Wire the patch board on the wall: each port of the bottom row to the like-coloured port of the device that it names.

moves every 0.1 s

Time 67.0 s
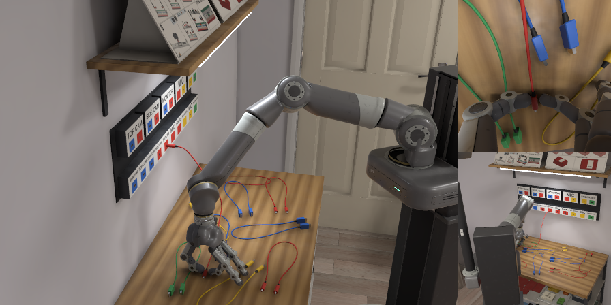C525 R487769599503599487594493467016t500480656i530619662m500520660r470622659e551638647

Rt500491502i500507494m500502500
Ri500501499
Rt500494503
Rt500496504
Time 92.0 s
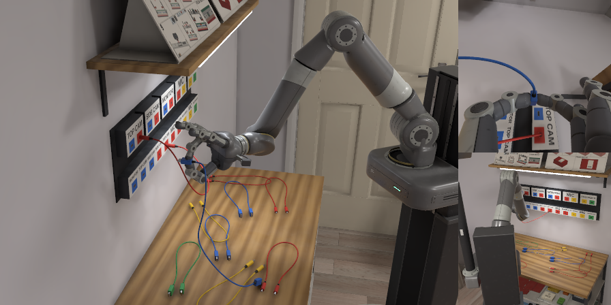C525 R473666587425494434506400503005t500483657i530595677m500511659r470595676e582587636

R459501510
R464500509t500519487m500473482
R471500507
R479500505
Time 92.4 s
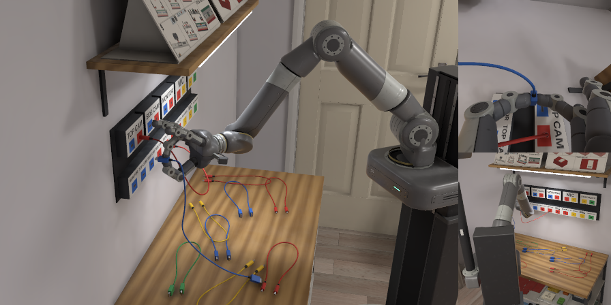C525 R458666590425494434506400503005t500483657i530595677m500511660r470595676e574594637

R488499502t500519489m500469478
R494499501t500518489i500499500m500471479
Rt500515492i500497501m500475484r500497502
Rt500512494i500495502m500480488r500493503
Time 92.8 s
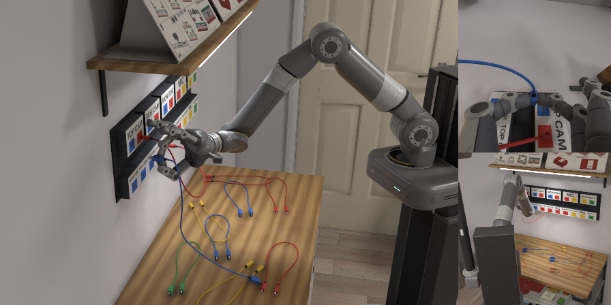C525 R456666591425494434505400503005t500483657i530593677m500511660r470594677e573596638

Rt500509496i500495502m500484492r500495502
Ri500499500r500499500
Ri500502499r500503499
hold
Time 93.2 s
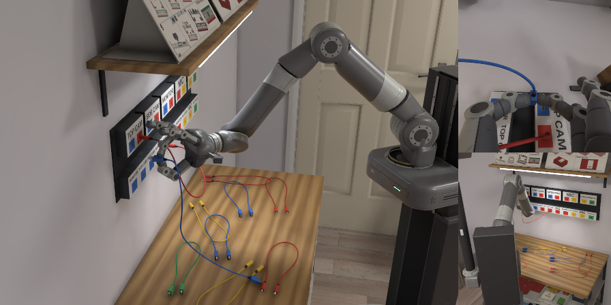C525 R456666591425494434505400503006t500482658i530591678m500511660r470591678e573596637

hold
Ri500502499m500484491r500502499
hold
R499499501
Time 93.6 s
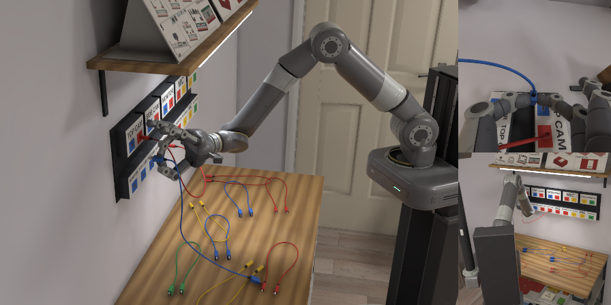C525 R456666591425494434505400503006t500482658i530593677m500511660r470594677e573596637

R496497501
R492493502
R489491503500500501500
R487489504
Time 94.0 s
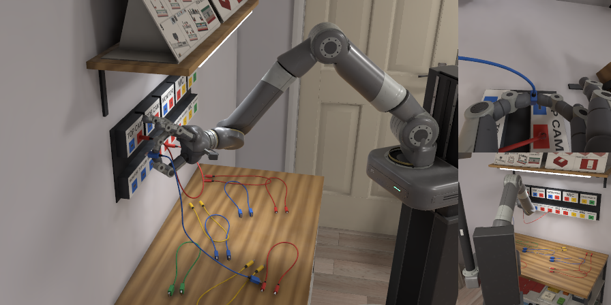C525 R452663592425494434506400503006t500482658i530594677m500511660r470594677e573596638

R486489504
R487489504
R488491503499501501500
R489493502
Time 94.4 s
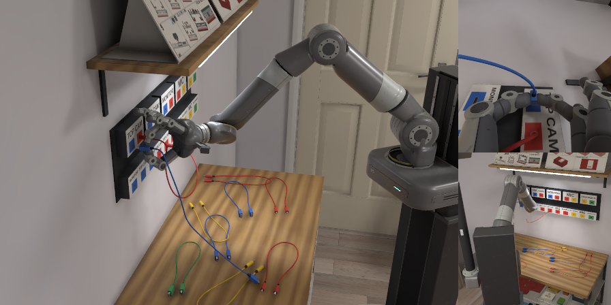C525 R446658593424492435507400503006t500482658i530594676m500511660r470594677e572597638

R491497501500500500500
R493498500
R494499500
R496499500t500511495i500501500m500482490
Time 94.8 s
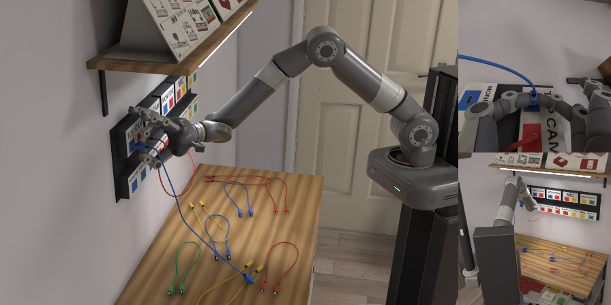C525 R443658593425493435507400503006t500482657i530594676m500511660r470594677e570599638

R498500500t500513493m500479487
Rt500515492m500477485
Rt500517490m500474482
Rt500518489m500472480
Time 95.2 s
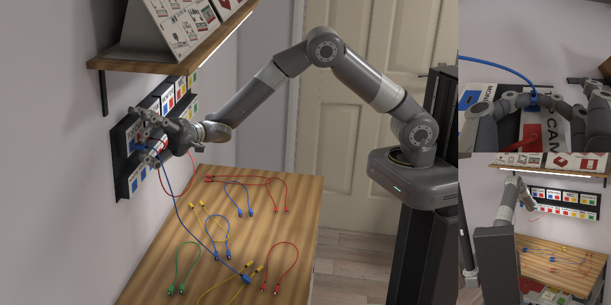C525 R443658593425493435507400503005t500483657i530595676m500511660r470594677e570599638

R499499500t500520488m500469477
hold
R498499500
R497499500
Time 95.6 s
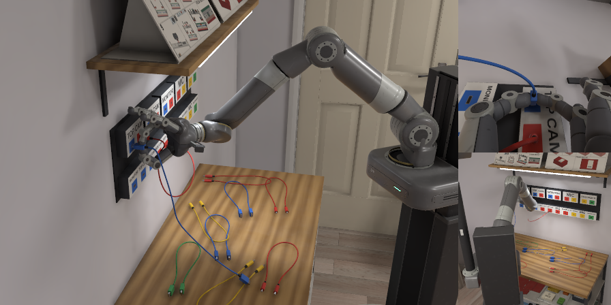C525 R443658593425493435507400503005t500483657i530595676m500511660r470594677e570599638

R496499500
R495499501e498503496
R493499501
R491499500
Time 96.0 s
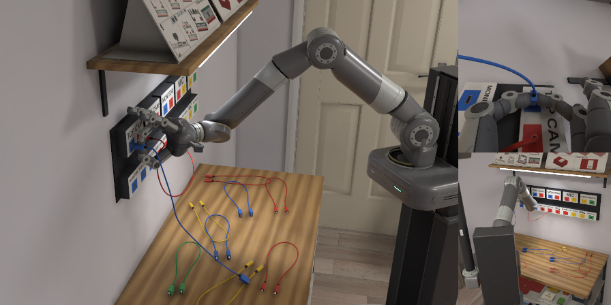C525 R442658593425493435507400503005t500483657i530595676m500511660r470594677e570600637

R492499500
R492499501
hold
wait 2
R492499501
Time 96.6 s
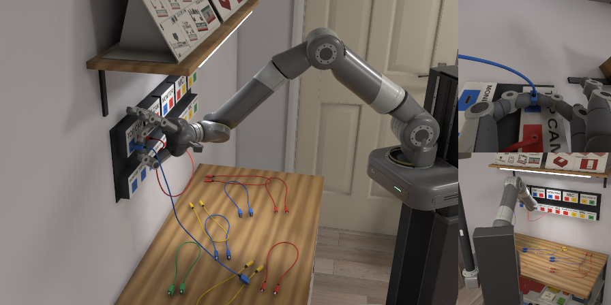C525 R442658593425493435507400503005t500483657i530595676m500511660r470594677e570600637

R491499501
hold
R493499500
R493499500
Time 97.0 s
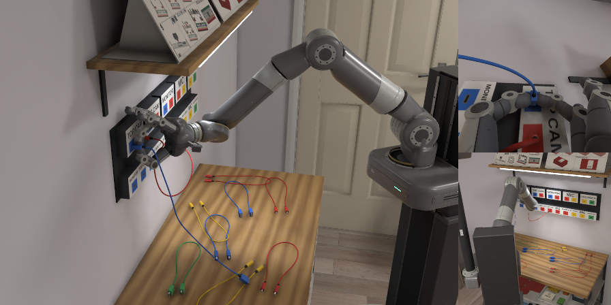C525 R441658594425493435507400503005t500483657i530595676m500511660r470594677e569601637

hold
hold
R498499500
R502500500
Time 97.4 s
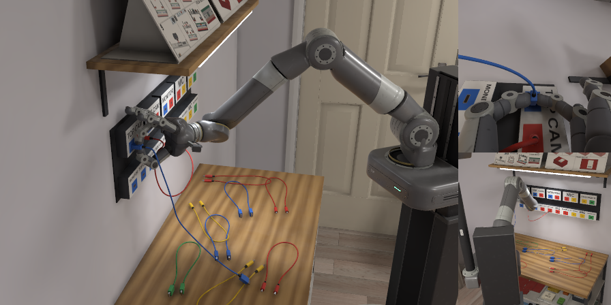C525 R441658594424493435507400503005t500483657i530595676m500511660r470594677e569600637

R502500500
hold
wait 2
Rt500519489i500501499m500471479r500502499
Rt500509494i500511494m500484488r500512494
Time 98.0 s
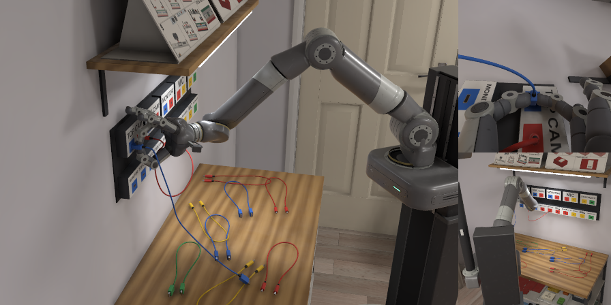C525 R441658594425493435507400503005t500483658i530595676m500511660r470595676e570600637

Rt500495499i500524486m500505498r500521488
Rt500488501i500522486m500516500r500519488
Rt500486501i500516489m500518500r500516489
Rt500488501i500511491m500515501r500513490
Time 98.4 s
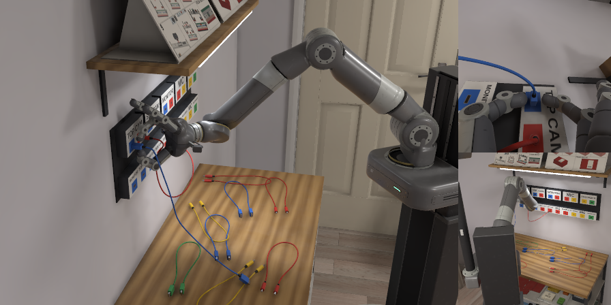C525 R441658594425493435507400503024t500475658i530617663m500523660r470615665e570600637

Rt500495500m500506500r500509493
R500500500t500499500m500501500r500506495
Ri500501499m500499500
hold
Rm500499500
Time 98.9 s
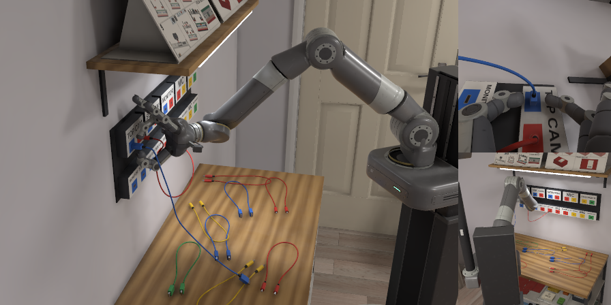C525 R441658594425493435507400503034t500470658i530625657m500528660r470624657e570600637

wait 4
R501500501
R504500504
R507500509
R511501511
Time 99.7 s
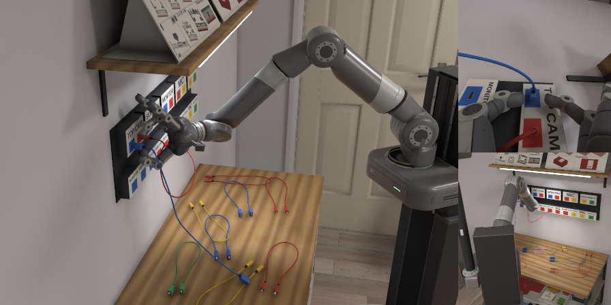C525 R443658596424492435507400503034t500470658i530625657m500528660r470624657e570599638

R518502511
R525501509
R534500505
R542501500
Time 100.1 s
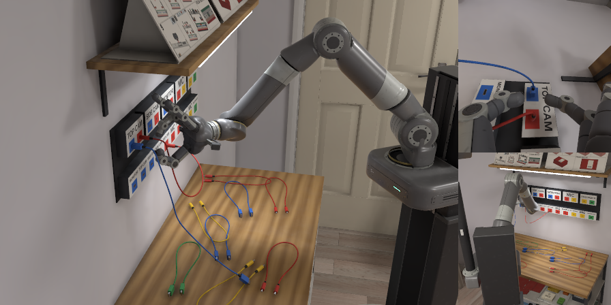C525 R456659599424493435507400503034t500470658i530625657m500528660r470624657e576593641

R548501495
R549500493
R547500492
R539500492
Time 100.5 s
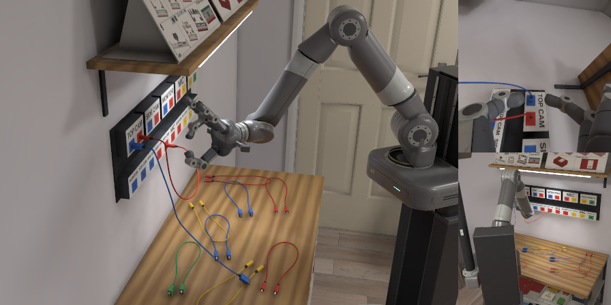C525 R477659596424493435507400503034t500470658i530625657m500528660r470625657e586584641

R524500494
R511500496
R503500499
R501500500
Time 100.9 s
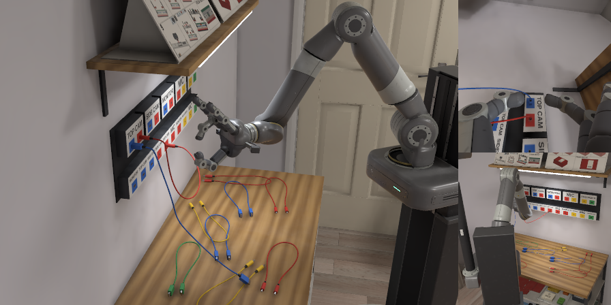C525 R482659595424493435507400503034t500470658i530625657m500528660r470624657e589582641

hold
hold
Rm500500501
Rt500493507m500507507
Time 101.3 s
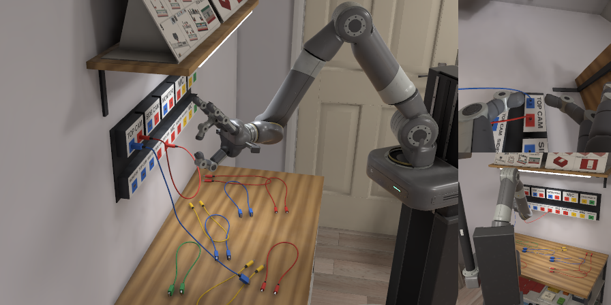C525 R482659595425493435507400503035t500470658i530625657m500528660r470624657e589582641

Rt500475518m500526517
Rt500451520m500548519
Rt500448513m500554511
Rt500463503
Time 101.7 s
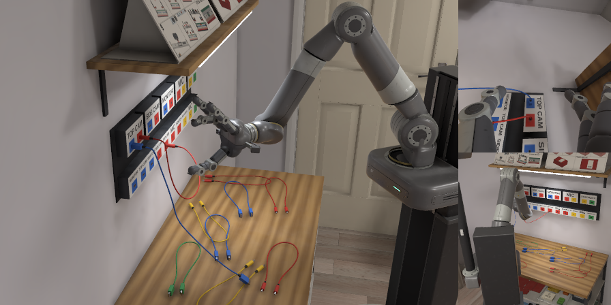C525 R482659595425493435507400503134t500423680i530625657m500580680r470624657e589582641

Rt500478497m500519498
Rt500490497
Rt500494498
Rt500502499m500496500
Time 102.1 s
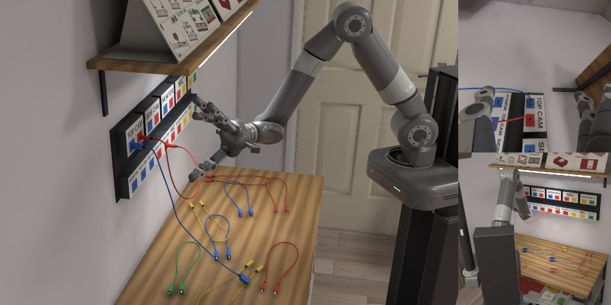C525 R482659595425493435507400503152t500409677i530625657m500591678r470624657e589582641

R501502500503500501500t500510500m500487500
R503506500508500502500t500511499
R506513499519499505500t500510499m500490499e507495488
R509520498530498508500t500508499m500490499
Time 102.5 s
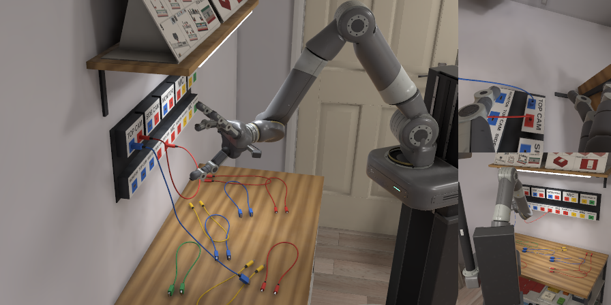C525 R484663595425502433513402483133t500421676i530625657m500577678r470625657e591581638

R512526497536495510500t500507500m500489500
R512529498539493510500t500506500m500489500
R512529499540491510500t500507500m500488500
R513529498540488510500t500507500m500489500
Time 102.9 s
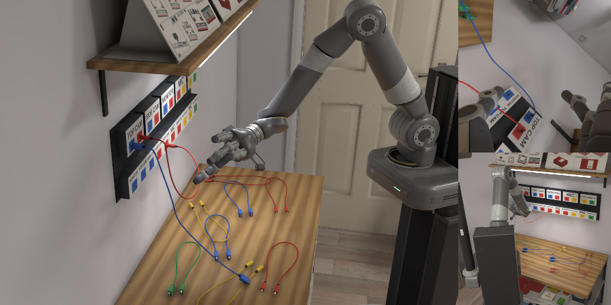C525 R489677594431530434533432435111t500428676i530625657m500563678r470625657e596578631

R513529498539485510500t500508500m500489500
R512530498538482509500t500508500m500488500
R511530498536480508500t500509500m500488500
R511530497535478508500t500509500m500488500
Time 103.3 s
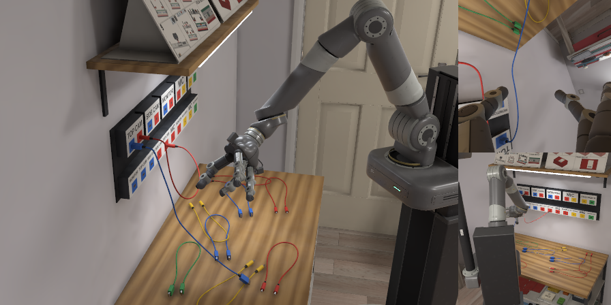C525 R495690593443556440561481423089t500436676i530625657m500549678r470625657e599577625

R512530497534475507500t500509500m500488500e500504479
R512530497532473506500t500509500m500488500e498506477
R512530497530471505500t500509500m500488500
R512531497529470503500t500509500m500488500
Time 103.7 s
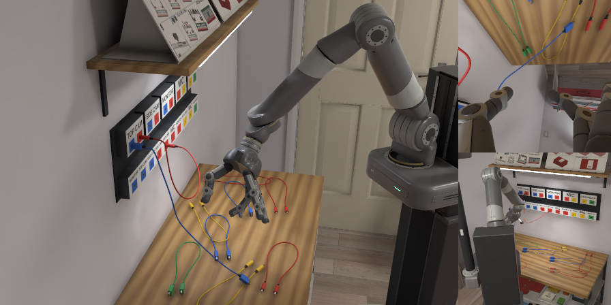C525 R500704593460578452588519457066t500446676i530625657m500536678r470625657e597580616

R511530497527468502500t500511500m500495500
R511530496525466501500t500511500m500494500
R512531496524465499500t500512500
R512532497522464498500t500512500
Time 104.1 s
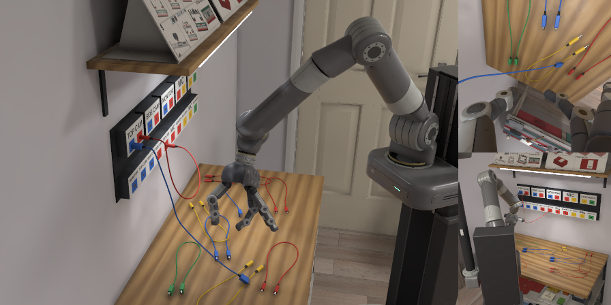C525 R506718591480593468595526516047t500458676i530625657m500529678r470625657e593587605

R512532496519463496500t500513500
R511532496517462495500t500504499i500499500m500494499
R511531497514463493500t500512497i500496503m500481494r500495504
R511531497512465492500t500503499i500500499m500497499r500500501
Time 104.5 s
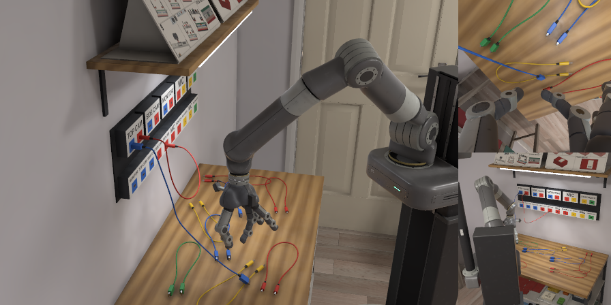C525 R511732590502599487571508570026t500468675i530622658m500518676r470623658e586599594

R508532498509471493500t500512497i500497503m500490496r500496503
R507531498506479494500t500501501i500502498m500511503r500503498
R504528499503487496500t500500501i500502499
R502524500501494498500
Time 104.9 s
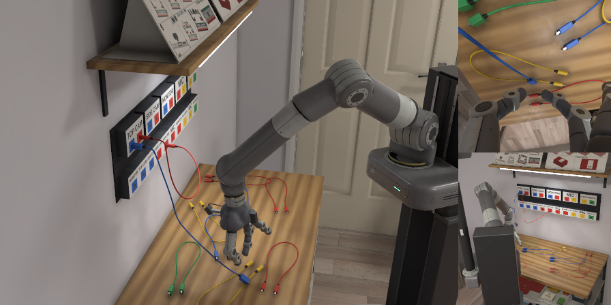C525 R514745590513599497547497588030t500472675i530625657m500525677r470625657e580610589

R501517500
R500508499
R500503500
hold
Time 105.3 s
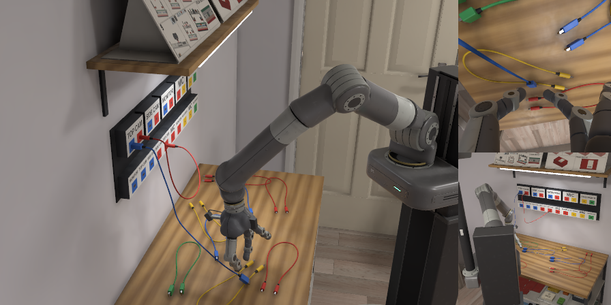C525 R514749590513599497547497588033t500471676i530625657m500527678r470625657e578614588

R500500500
hold
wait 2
R500500499501499501500
R500502498503498502500
